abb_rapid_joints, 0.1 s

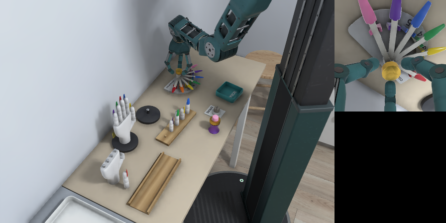R joints 64 17 70 -23 -63 -133, 244 -387 68, 3 14 -99, 25 96 14, 41, tips 0 -28 153, 25 14 153, -25 15 153. Torso joints 820. Base. Camera 395 846 997, -6 -72 -69, -100 8 0
MoveAbsJ [63.7,16.8,69.6,-22.8,-63.0,-133.1], vmax, fine, tool0;
g_MoveTo 40.7;
Set_thumb [0.0,-28.3,152.8];
Set_index [24.6,14.2,152.8];
Set_middle [-25.3,14.6,153.2];
Set_torso [820.1];
Set_base [0.0,0.0,0.0];

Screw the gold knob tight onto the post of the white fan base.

MoveAbsJ [64.7,15.7,71.4,-16.7,-59.0,-147.2], vmax, fine, tool0;
g_MoveTo 32.6;
Set_thumb [0.0,-23.3,152.8];
Set_index [20.6,11.7,152.8];
Set_middle [-20.3,12.1,153.2];
